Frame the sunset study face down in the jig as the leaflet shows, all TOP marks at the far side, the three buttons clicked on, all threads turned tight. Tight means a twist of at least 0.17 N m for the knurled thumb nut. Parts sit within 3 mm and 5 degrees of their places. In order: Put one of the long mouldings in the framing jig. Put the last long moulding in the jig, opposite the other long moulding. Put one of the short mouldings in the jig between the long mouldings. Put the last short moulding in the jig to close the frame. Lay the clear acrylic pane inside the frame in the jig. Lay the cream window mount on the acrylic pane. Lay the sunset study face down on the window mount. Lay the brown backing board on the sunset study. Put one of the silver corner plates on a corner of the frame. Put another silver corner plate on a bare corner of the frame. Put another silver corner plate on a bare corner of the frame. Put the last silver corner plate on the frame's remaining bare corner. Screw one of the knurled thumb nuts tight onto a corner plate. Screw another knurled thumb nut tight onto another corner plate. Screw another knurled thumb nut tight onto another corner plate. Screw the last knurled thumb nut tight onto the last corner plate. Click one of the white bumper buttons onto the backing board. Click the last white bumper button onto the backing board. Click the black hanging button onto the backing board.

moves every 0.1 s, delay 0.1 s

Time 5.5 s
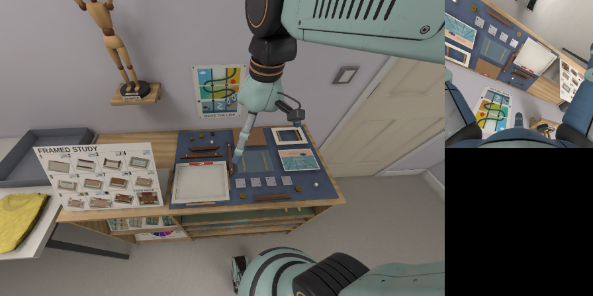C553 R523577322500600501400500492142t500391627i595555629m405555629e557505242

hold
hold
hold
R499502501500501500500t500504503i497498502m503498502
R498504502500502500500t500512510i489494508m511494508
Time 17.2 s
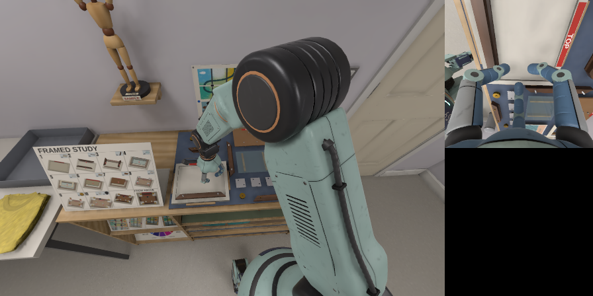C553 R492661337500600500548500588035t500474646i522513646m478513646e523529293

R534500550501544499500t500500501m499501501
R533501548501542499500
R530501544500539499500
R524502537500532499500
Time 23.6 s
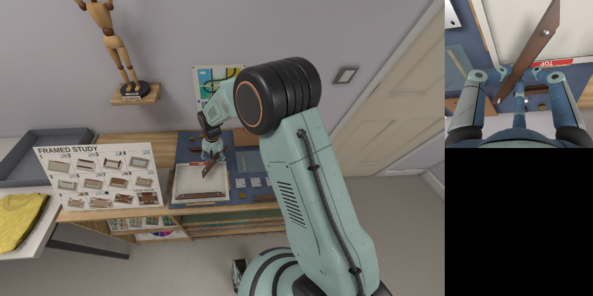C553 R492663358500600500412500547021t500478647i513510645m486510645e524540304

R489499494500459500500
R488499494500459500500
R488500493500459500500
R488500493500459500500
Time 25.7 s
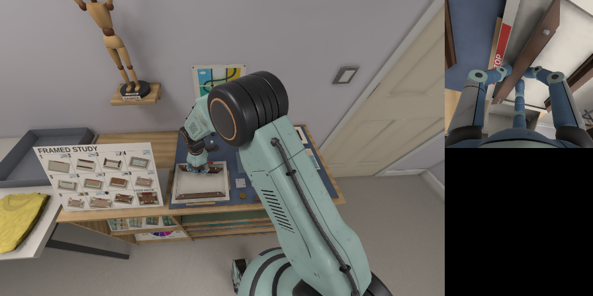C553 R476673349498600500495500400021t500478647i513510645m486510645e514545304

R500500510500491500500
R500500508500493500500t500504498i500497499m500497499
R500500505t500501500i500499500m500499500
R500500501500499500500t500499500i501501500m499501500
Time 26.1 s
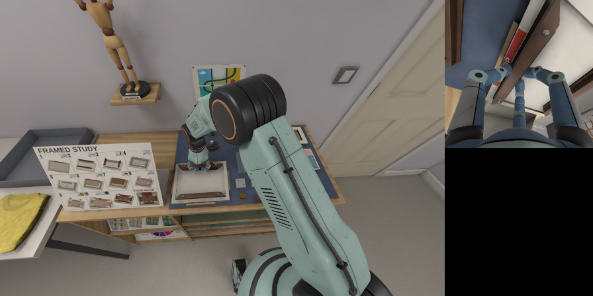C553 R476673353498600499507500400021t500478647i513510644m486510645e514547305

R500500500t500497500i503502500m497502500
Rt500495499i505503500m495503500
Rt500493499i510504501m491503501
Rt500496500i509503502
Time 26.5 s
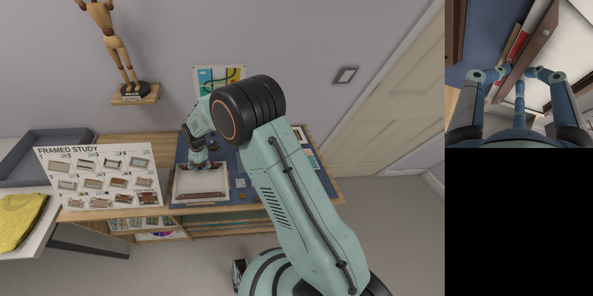C553 R476673353498600499507500400029t500474647i516512645m483512645e514547305

Rm494502501
Ri504500501
hold
Rm499500501
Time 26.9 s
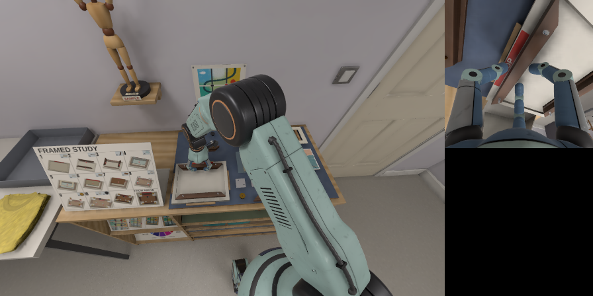C553 R476673353498600499507500400041t500471647i524514646m476515646e514547305

Rm499500501
hold
R500498500501500500500t500498500i502501500m498501500
R500489500502500500500
R500480499503500501500i502501500
R500477499504500501500
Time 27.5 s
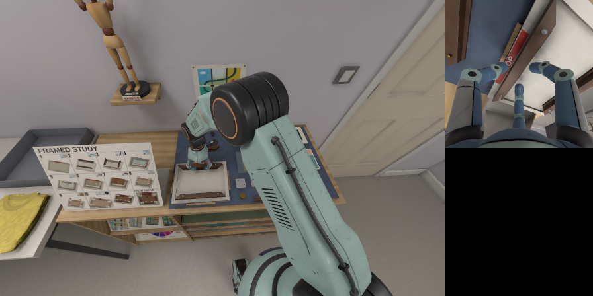C553 R476670353497600501507502400045t500469647i526515646m474516647e514546304

R500479499504500500500
R500487500
hold
R500500500
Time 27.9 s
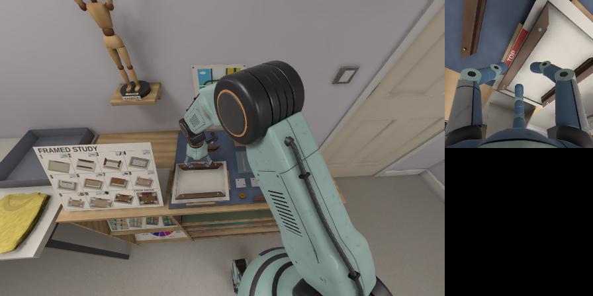C553 R476662353497600506507506400046t500469647i527515646m473516647e516539300

R500500500
R500501500
R500506500499500500500
R500511500
R500517501498499500500
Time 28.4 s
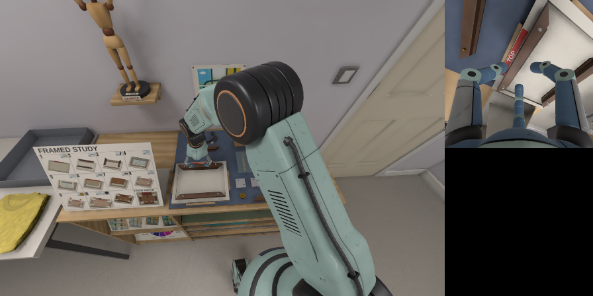C553 R476664353497600505507505400046t500469647i527515646m473516647e516540300

R500521501
R500518500
R500512499
R500506500
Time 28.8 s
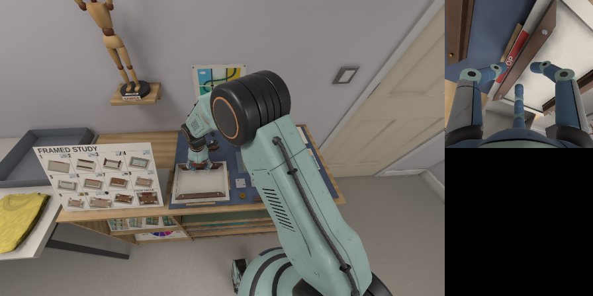C553 R476671353497600503508503400046t500469647i527515646m473516647e514545304

R500502500
hold
Rt500507500i495497500m505497500
Rt500513500i490494500m510494500
Ri490494500m510494500
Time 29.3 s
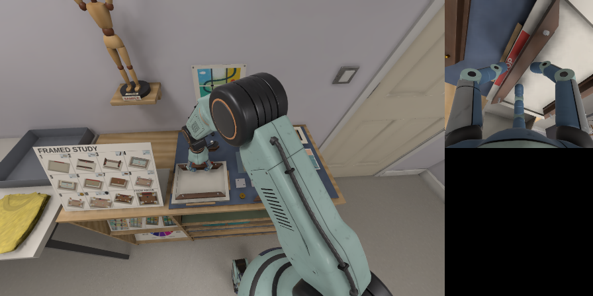C553 R476673353497600503508504400044t500470647i526515646m474515647e514546304

Rt500503499i496498499m504497499
Rt500504497i494496497m506496497
Rt500506496i494495496m506495496
Rt500508497i492495496m508495496
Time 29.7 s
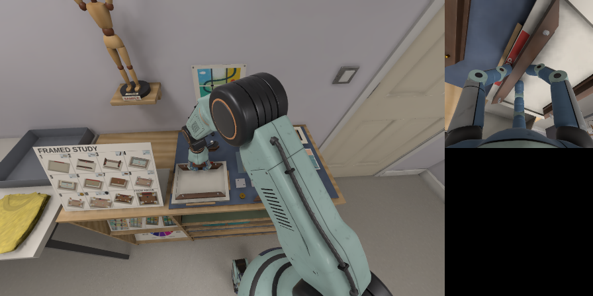C553 R476673353497600503508504400026t500478646i517511646m483511646e514546304

Ri495496498m505495498
Rt500508498i497496499
Rt500508497i500496499m500495499
Ri500495499
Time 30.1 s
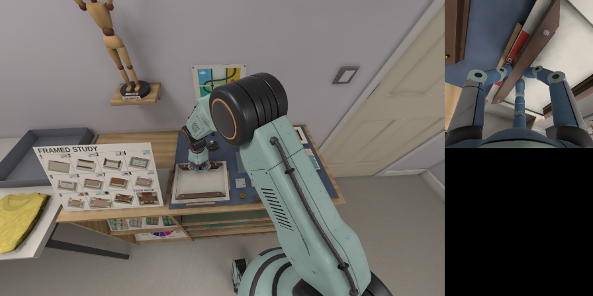C553 R476673353497600503508504400021t500478646i513510644m487510645e514546304

R500499500
R500491500t500507497i501495499m499495499
R500483499500501500500i502496500m499495500
R500478496500503500500t500506498i499497499m501497499
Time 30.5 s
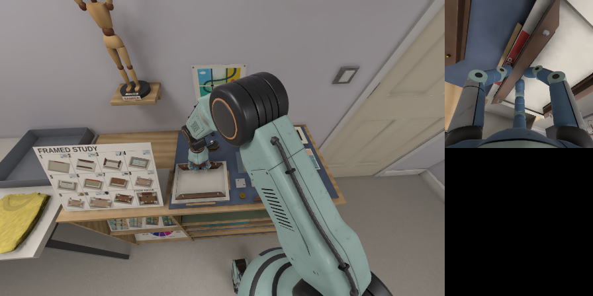C553 R476672353497600503508504400021t500478647i514510644m487510644e514545304

R501480493499505500500
R501493490499508500500
R501509489500510500500t500506498
R500517493
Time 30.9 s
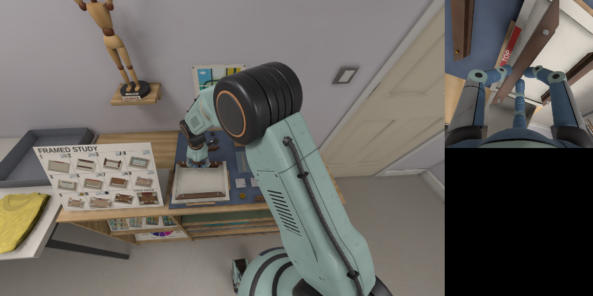C553 R476665349497600503498503400021t500478647i514510644m487510644e515540300

R500517498500502500500i500497500m500497500
R500510500
hold
Rm500497499
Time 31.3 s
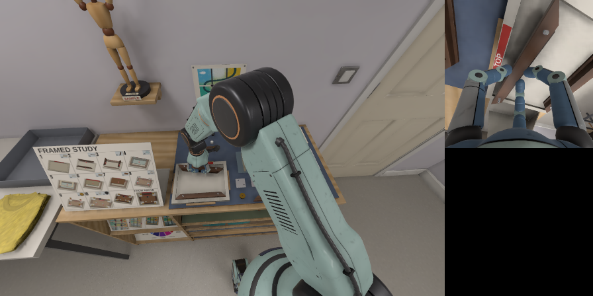C553 R476671348497600503494503400021t500478647i514510645m487510645e514543301

hold
R500501500
R501505500500501499500
R501508501500500499500
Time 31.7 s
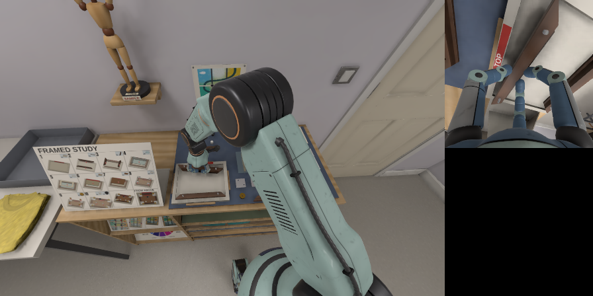C553 R476671348497600503494503400021t500478647i514510645m487510644e514543302

R501506506500495499500
R501503511500491499500
R501502511500491500500
R500501508500493501500t500504498i500498499m500498499
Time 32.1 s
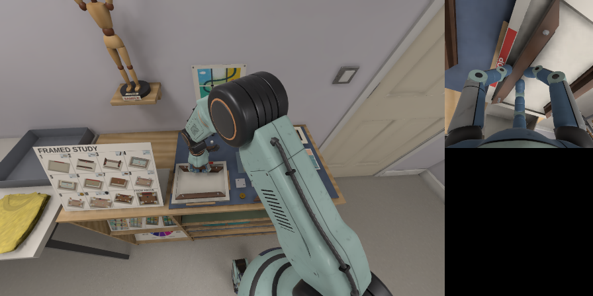C553 R477674351499600503500503400021t500478647i514510645m487510644e513545303

R500500504500496500500t500501500i500499500m500499500
Rt500499500i501500500m499500500
Rt500497500i503501500m497502500
Rt500495500i505502500m495502500
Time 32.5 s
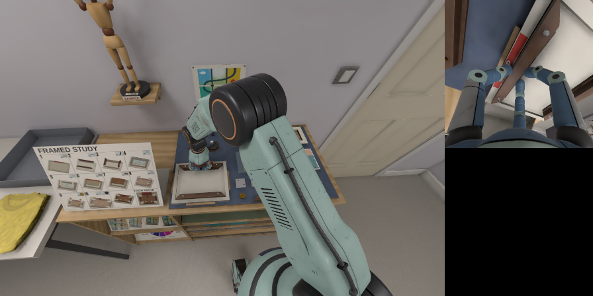C553 R477674353498600503507503400023t500477647i514511645m486511645e514546304

Rt500493500i510504501m491504501
Rt500495500i509503502m492503502
Rm494502502
Rt500500499m496500501
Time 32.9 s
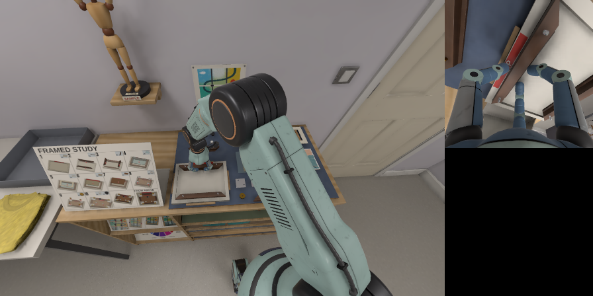C553 R477674353498600503507503400037t500471647i522514646m479514645e514546304

Rt500501500
Ri501500500
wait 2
R500489501499500500500t500498500i502501500m498501500
R499478501498500499500
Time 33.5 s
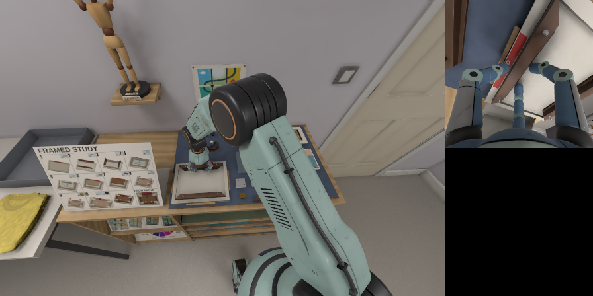C553 R477674353498600503507503400041t500471647i525514646m475514646e514546304

R499475501498500499500
R499478500498499499500m499501500
R500486500
hold
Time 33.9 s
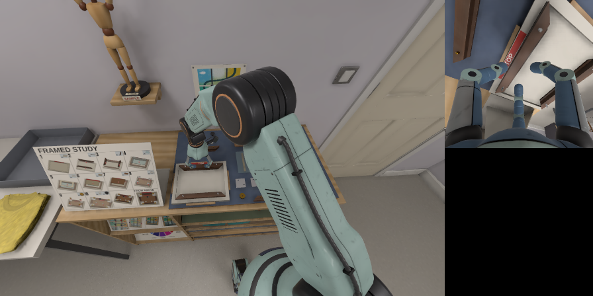C553 R477664353499600500508500400045t500469647i526515647m473515646e515542302

hold
hold
R499506500501500498500
R498512500502500497500
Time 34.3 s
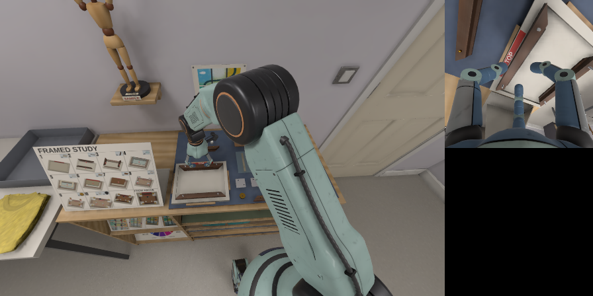C553 R477663353500600500508500400046t500469647i526515647m473516646e516541302

R498518500503499497500
R498520500503499497500
R499518500502500498500
R500512500501500499500
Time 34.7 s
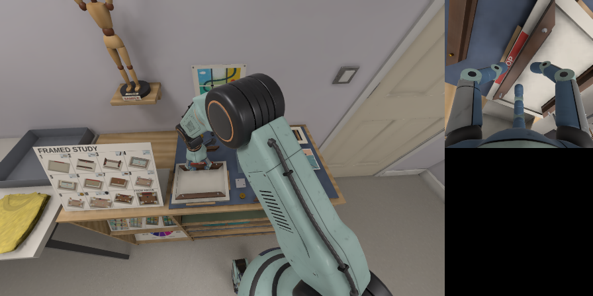C553 R476671353505600504509503400046t500469647i527515647m473516646e512546303

R500506500
R500502500
hold
Rt500507500i495497500m505497500
Rt500513500i490494500m510494500
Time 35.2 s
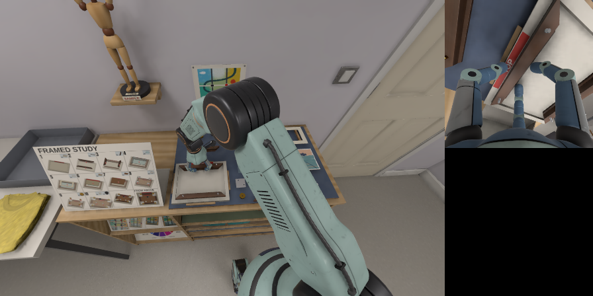C553 R476673353505600504509504400046t500469647i526515647m473516646e511548304

Ri490494500m510494500
Rt500506500i496497500m504498500
Rt500503499
Rt500506497i496496497m504497497
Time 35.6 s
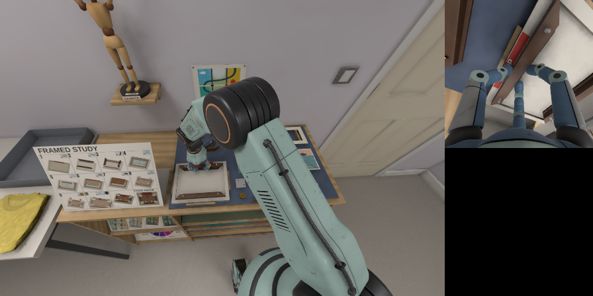C553 R476673353505600504509504400028t500479648i519512647m481512647e511548304

Rt500509496i491493496m508494496
Rt500509496i492493496
Rt500509496m506493497
Ri495495497m505495497
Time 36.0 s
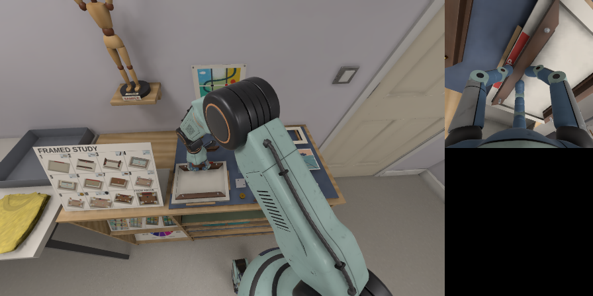C553 R476673353505600504509504400022t500480647i515511646m485511645e511548304

hold
hold
R500491500
R500482499500501500500t500507497i498495499m502495499
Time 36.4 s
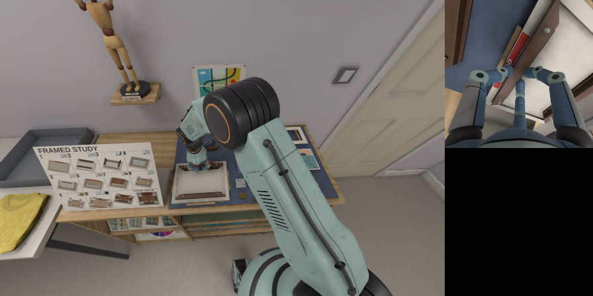C553 R476673353505600504509504400020t500480647i513511645m487511644e511548304

R500477496500503500500i500496499
R500479492500506500500m500496500
R501493490500510500500t500505498
R501510489500511500500m499497499
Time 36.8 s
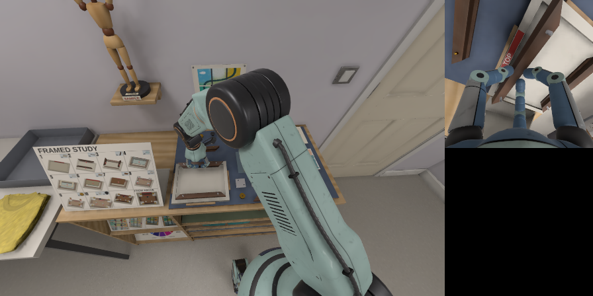C553 R476665351505600504504504400018t500481646i512511644m488510644e513542300

R501519493500507499500
R500517498
R500510500i501496500m499497500
R500503500
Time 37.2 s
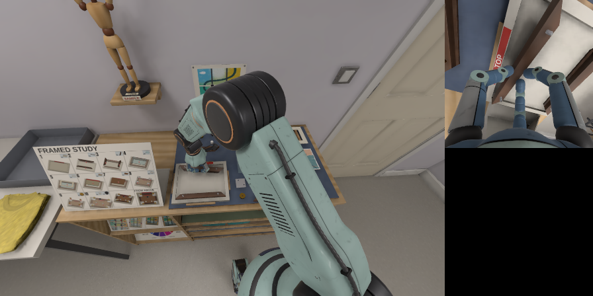C553 R476671348506600504493504400018t500481646i512511644m488511644e511544301

hold
R500500500
R500501500
R500504499500500501500
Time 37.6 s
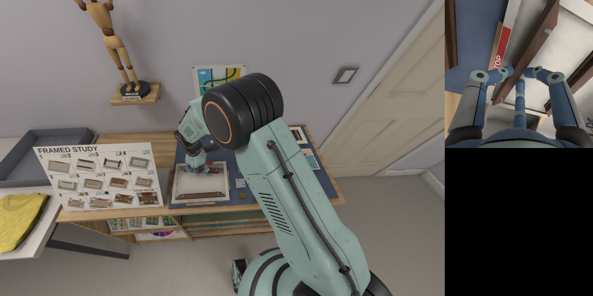C553 R476671348506600504494504400019t500481646i513511645m487511645e511545301

R499507499500499502500
R500507504500494501500
R500507510500490500500
R500506512500491500500
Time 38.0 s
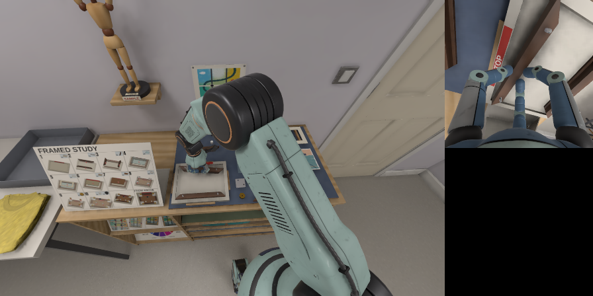C553 R476672349504600504497504400019t500480646i513511644m488510644e511545302

R501506511500493500500i500496500
R501506507t500501499i503498500m496498501
Rt500495500i509501502m491501502
Rt500490501i512503502m488503502
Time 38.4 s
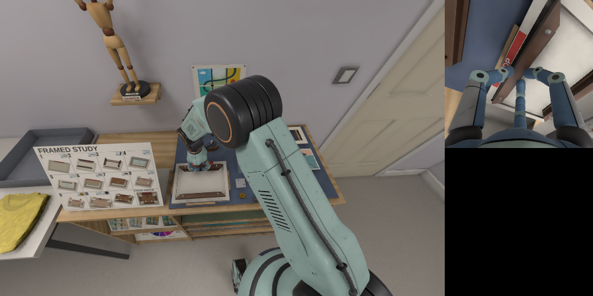C553 R476673352504600504507504400019t500482645i512512644m487512644e511547304

Rt500490501i512503503m488503503
Rt500493501i510502502
Ri504500501m497501501
Rt500499500i501500500
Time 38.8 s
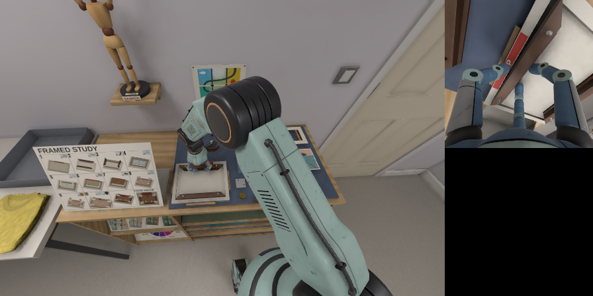C553 R476674353504600505507504400040t500471647i524515647m477514646e511547304

Rm498501500
hold
Rt500501500
Rm498501501
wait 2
R500501503
R499501506
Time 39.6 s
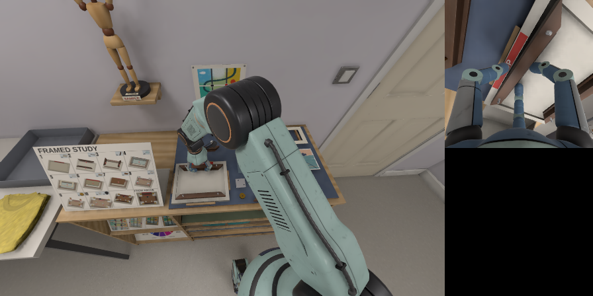C553 R476674353504600505507504400042t500471647i526515647m475515647e511547304

hold
R500501502
Ri499498499m498499500
Rm498498500
